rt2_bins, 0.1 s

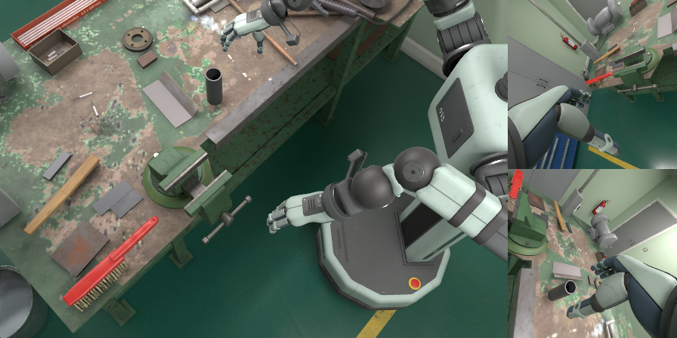R 602 -225 1120, 12 -1 -99, 99 -3 12, 74, tips 13 -4 105, 18 83 106, 3 84 105, -10 85 102. L 508 243 1173, 0 0 -100, -100 0 0, 81, tips 13 10 103, 18 -89 104, 3 -89 105, -11 -90 102. Camera 641 539 2002, -6 -44 -90, -100 3 5

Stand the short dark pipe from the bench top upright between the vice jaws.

0 140 123 118 128 123 127 13 128 128 128 128 128 128 128 128 128 128 128 128 128 128 128 128 128 128 0 128 128 128 128 128 128 128 128 128 128 128 128
